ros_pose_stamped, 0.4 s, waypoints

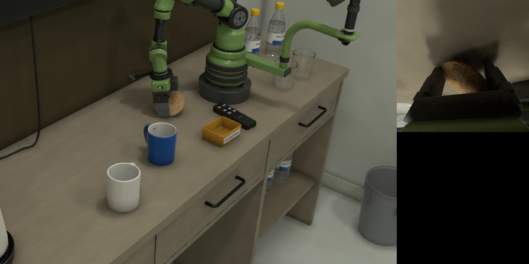R 233 -71 778, -9 16 -98, -87 -50 0, 82. Camera 1606 911 1704, -73 -45 -52, -56 82 8
pose: {position: {x: 0.2329, y: -0.0709, z: 0.7780}, orientation: {x: -0.862, y: 0.499, z: 0.081, w: 0.045}}
gripper: {position: 0.0824}

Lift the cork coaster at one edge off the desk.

pose: {position: {x: 0.2314, y: -0.0704, z: 0.7831}, orientation: {x: -0.862, y: 0.498, z: 0.079, w: 0.048}}
gripper: {position: 0.0754}
